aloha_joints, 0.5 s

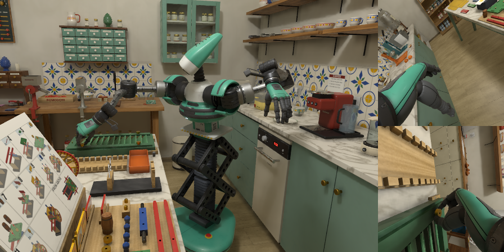R joints 103 28 -106 75 49 -74 45, 677 -214 928, 2 -54 -84, 100 3 1, 8, tips 16 32 124, 16 64 125, 6 45 63, -10 43 56, -22 42 51. L joints 77 143 -50 125 93 -75 47, 235 568 1129, 1 0 -100, -57 -82 -1, 96, tips 15 12 123, 21 -106 124, 4 -106 125, -13 -107 122, -28 -104 102. Torso joints 230. Base. Camera 1232 1066 1366, -69 -67 -25, -70 72 2
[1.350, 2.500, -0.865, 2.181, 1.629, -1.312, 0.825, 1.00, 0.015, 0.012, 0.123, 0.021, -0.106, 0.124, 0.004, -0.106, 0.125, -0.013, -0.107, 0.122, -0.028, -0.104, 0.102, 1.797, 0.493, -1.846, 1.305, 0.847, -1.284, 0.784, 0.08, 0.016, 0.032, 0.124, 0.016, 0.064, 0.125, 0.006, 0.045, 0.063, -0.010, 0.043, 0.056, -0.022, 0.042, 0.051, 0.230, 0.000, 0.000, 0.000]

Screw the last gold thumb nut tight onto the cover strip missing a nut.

[1.351, 2.501, -0.865, 2.181, 1.630, -1.312, 0.823, 1.00, 0.015, 0.012, 0.123, 0.021, -0.106, 0.124, 0.004, -0.106, 0.125, -0.013, -0.107, 0.122, -0.028, -0.104, 0.102, 1.807, 0.516, -1.820, 1.314, 0.881, -1.281, 0.753, 0.14, 0.016, 0.026, 0.124, 0.016, 0.069, 0.125, 0.006, 0.044, 0.064, -0.010, 0.042, 0.056, -0.022, 0.042, 0.051, 0.230, 0.000, 0.000, 0.000]
